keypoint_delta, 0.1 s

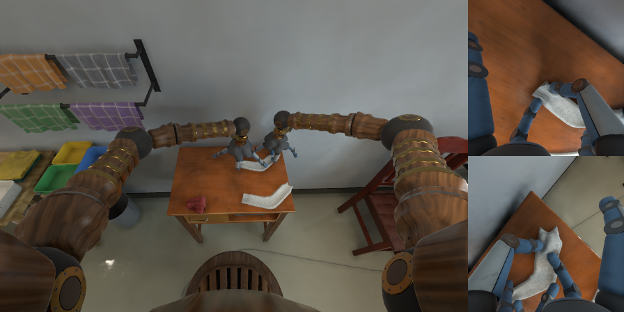R 214 855 605, 0 100 0, -1 0 -100, 18, tips 0 -22 174, 130 0 168, 0 17 172, -130 0 170. L 27 852 563, 0 100 0, 22 -1 98, 31, tips 0 25 179, 146 0 157, 0 -26 179, -142 0 161. Base. Head 0 54. Camera 860, -1 81 58, 100 1 0

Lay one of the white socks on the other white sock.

R500500500501501496501501505t500501500i494500504m500498500r508500505 L500502499498500493501499508t500495500i500500500m500504500r496500496 B500500500
